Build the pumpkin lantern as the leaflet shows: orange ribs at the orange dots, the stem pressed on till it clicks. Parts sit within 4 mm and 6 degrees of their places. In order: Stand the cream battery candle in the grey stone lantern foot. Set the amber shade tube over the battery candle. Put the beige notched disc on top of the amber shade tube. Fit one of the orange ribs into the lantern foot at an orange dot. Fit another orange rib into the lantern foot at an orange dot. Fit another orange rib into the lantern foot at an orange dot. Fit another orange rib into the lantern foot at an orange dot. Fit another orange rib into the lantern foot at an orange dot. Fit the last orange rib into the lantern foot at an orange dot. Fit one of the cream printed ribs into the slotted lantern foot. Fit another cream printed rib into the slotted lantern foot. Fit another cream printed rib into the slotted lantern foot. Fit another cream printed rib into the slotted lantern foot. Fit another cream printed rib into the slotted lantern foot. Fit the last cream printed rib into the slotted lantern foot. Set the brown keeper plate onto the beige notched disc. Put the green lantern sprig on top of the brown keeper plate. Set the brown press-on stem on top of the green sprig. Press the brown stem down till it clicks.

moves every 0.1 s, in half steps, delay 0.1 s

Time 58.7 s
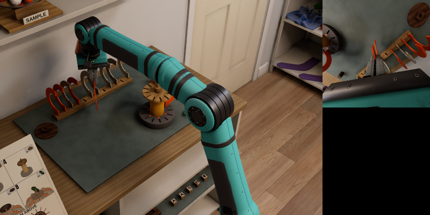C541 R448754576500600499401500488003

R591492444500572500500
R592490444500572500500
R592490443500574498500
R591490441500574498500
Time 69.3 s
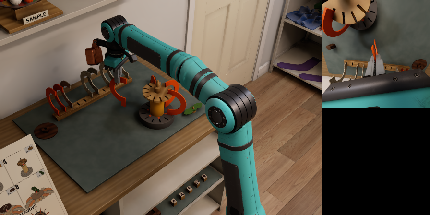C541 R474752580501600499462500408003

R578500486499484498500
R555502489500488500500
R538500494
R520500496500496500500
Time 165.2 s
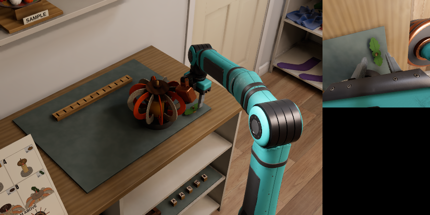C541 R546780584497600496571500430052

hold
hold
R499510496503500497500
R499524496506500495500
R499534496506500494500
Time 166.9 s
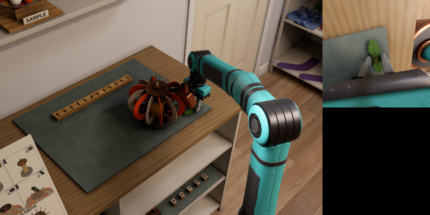C541 R546788583497600496572500431029

R500506497507502493497
hold
R500504497507502493523
R500502497504500496500
R500496497500500500500
R501488499
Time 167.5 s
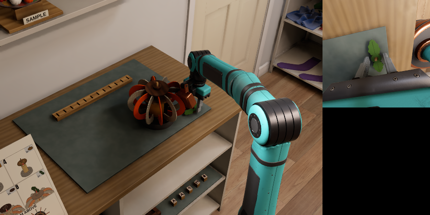C541 R546788583497600496572499431052

R501478499
R499468499
R499464499
R500466500
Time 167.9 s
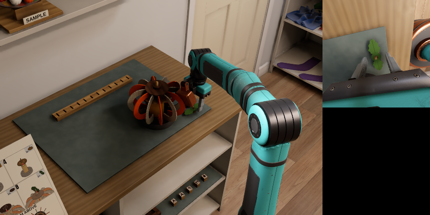C541 R546785583497600496572499431052

R500470500
R500480500
hold
hold
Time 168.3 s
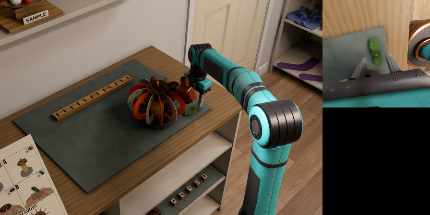C541 R546780584497600496572500431052

hold
R500510497503500497500
R500522494504502496500
R500534494506502495500
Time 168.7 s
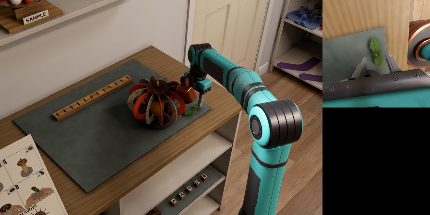C541 R546782584498600497572499431052

R500538494506502497500
R499538496
R497532497
R499522499507502493500
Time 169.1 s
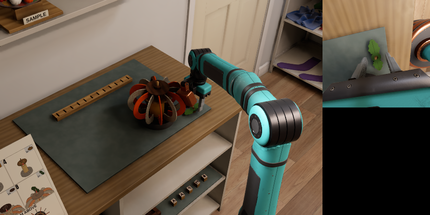C541 R546787583497600496572500430052

R499514499509502492474
R500508497
hold
hold
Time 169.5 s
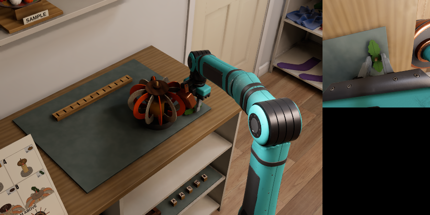C541 R546788583497600496572500431029

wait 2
R500502497504502496523
R500496497501500499500
R500488500500500500500
R500476500
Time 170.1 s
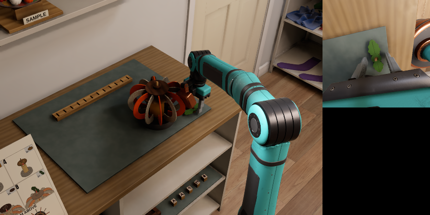C541 R546788583497600495572499431052

R500468500
R501466499
R500466500
R500470500
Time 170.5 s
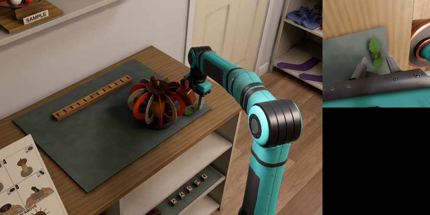C541 R546782584497600496572499431052

R499480499
hold
hold
hold
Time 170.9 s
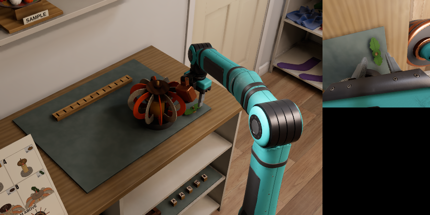C541 R546780584497600496572499431052

R500510497503500497500
R502522496507502496500
R500534494507502496500
R500536494504502496500
R500532497503502497500
